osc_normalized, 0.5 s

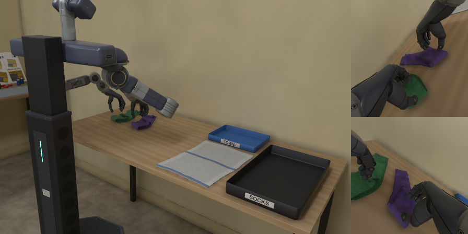R 456 -66 79, 5 10 -99, 98 -18 3, 42, tips 15 18 124, 21 76 126, 4 75 125, -13 76 121, -28 78 110. L 469 99 79, -5 -10 -99, -77 64 -2, 42, tips 15 -18 125, 21 -75 125, 4 -76 125, -12 -76 121, -28 -78 109. Base. Camera -1000 -1082 661, 84 44 -32, 47 -88 3

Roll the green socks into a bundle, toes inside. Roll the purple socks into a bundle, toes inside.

[-0.042, 0.010, -0.134, 0.002, -0.034, -0.007, 0.12, 0.000, 0.000, 0.000, 0.000, 0.000, 0.000, 0.000, 0.000, 0.000, 0.000, 0.000, 0.000, 0.000, 0.000, 0.000, -0.036, 0.005, -0.127, -0.020, -0.040, -0.016, 0.12, 0.000, 0.000, 0.000, 0.000, 0.000, 0.000, 0.000, 0.000, 0.000, 0.000, 0.000, 0.000, 0.000, 0.000, 0.000, 0.000, 0.000, 0.000]
